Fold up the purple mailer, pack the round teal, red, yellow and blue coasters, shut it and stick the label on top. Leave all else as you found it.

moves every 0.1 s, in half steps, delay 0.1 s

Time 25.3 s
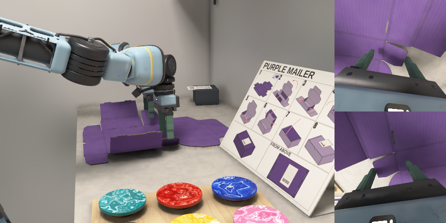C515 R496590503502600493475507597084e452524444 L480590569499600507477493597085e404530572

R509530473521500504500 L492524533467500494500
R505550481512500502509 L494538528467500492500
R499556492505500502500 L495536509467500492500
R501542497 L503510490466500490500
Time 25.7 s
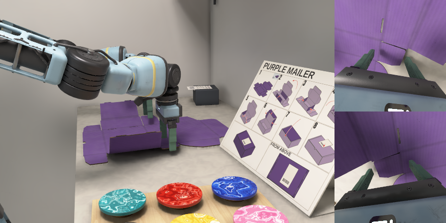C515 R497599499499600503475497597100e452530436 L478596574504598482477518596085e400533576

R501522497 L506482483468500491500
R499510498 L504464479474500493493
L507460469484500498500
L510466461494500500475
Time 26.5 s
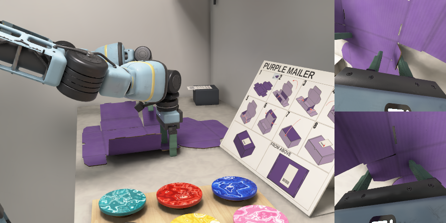C515 R498600499500600503475497597100e451530438 L481587562509593464479537590042e400533576

L513528452
R499508498505500502490 L514540454
R499494496517500506500 L508544467
R500480496532500509485 L505540481
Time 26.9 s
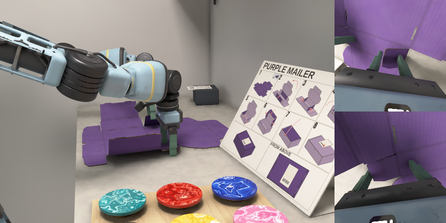C515 R498600498499600504476496597092e451530437 L484593551509593464479537590042e402534569

R498476505536500509500 L501526493
R498476512536500509500
R494468517529500508500
R493454525522500506489
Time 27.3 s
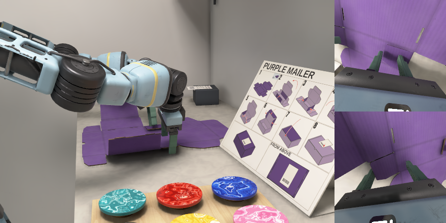C515 R497595499492595529477470592085e452533425 L484597550509593464479537590042e403535566

R491456536512500504500
R489470543505500502479
R489484543
R490498539500498500482
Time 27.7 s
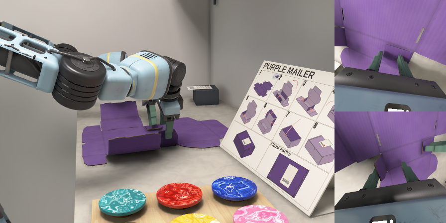C515 R495587507490592537478462590053e452531426 L484597550509593464479537591042e403535566

R490508540
R490516545500500500500
R489530548
R488540546
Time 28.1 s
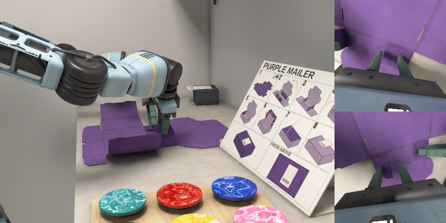C515 R493590517490593536477462590042e451531436 L484597550509593464479537591042e403535566

R493542531
R496538517
R498524505
R499512503
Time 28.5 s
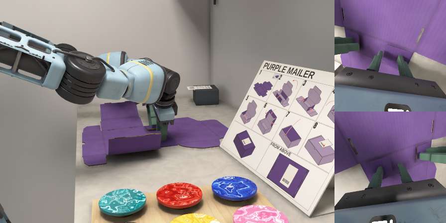C515 R492596521491593536477462590042e449533442 L484597550509593464479537591042e403535566

hold
hold
hold
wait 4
R500472500490500497514 L499468503510500504514
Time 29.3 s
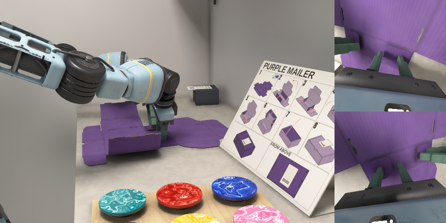C515 R492596521491593536477463590042e449532442 L484597550509593465479537591042e403535566

R501434493476500494528 L497432508525500507529
R501414482473500491500e517454504 L493412520528500506500e502468527
R494430468471500492520 L478428526529500508517e499470529
R480452454474500493500 L461452531526500507500
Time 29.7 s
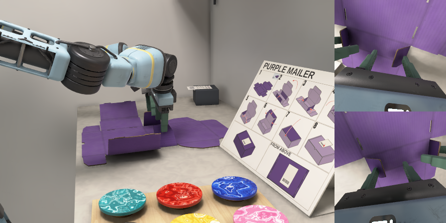C515 R492585519494597522476477594070e452526443 L483585552506597478478522595071e403532570

R462470444479500496503 L443472529520500507504
R443488439484500498500 L422490527515500505500
R428498438489500500500 L409500519510500503500
R417508443494500500500 L401508512
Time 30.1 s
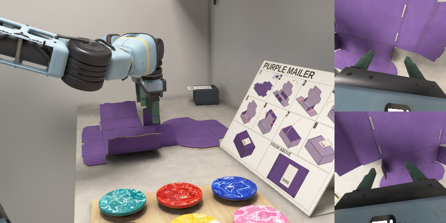C515 R484577508499600506475494597083e455524433 L471578558502600495477505597084e397534581

R414512446 L399510506
R410512448 L398512504e424516557
R413512449e485528441 L400514503e425500560
R417522449 L405522504e425504549
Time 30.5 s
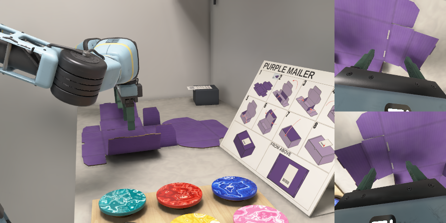C515 R466579496500600504475496597083e453529418 L450579560502600497477503597084e380540593

R423534453 L411534503
R437548456 L424550509
R454558460 L442558512
R475542476 L467542509
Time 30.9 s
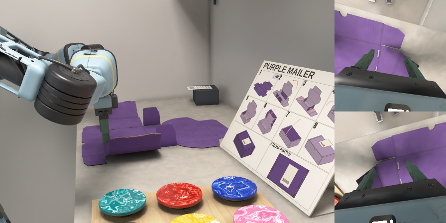C515 R449586486500600504475496597083e449535406 L430586562502600497477503597084e364542602

R493514492
hold
R500502500 L500502500
hold
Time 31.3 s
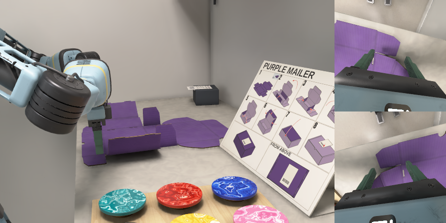C515 R446591483499600504475496597083e447538403 L426591563501600497477503597084e359543603

hold
L498502501
R498502501
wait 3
R495526493503500501500 L496528489497502499500
